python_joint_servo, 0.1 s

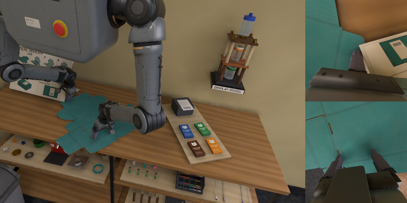R joints -14 16 -55 87 1 -50 -9, 173 4 19, 12 25 -96, 90 -44 0, 90. L joints -11 18 -9 81 -3 -65 -1, 343 365 29, 7 24 -97, 27 93 25, 0. Torso joints 680. Base. Camera -539 -465 836, 79 22 -57, 34 -94 10
right.servo_j([-0.249, 0.281, -0.953, 1.520, 0.013, -0.875, -0.149])
right.gripper.move(0.090)
left.servo_j([-0.197, 0.310, -0.161, 1.412, -0.044, -1.142, -0.017])
left.gripper.move(0.000)
torso.move(0.680)
base.move(0.000, 0.000, 0.000)

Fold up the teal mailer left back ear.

right.servo_j([-0.223, 0.253, -0.978, 1.526, 0.009, -0.930, -0.171])
left.servo_j([-0.205, 0.311, -0.247, 1.502, 0.009, -1.226, 0.001])
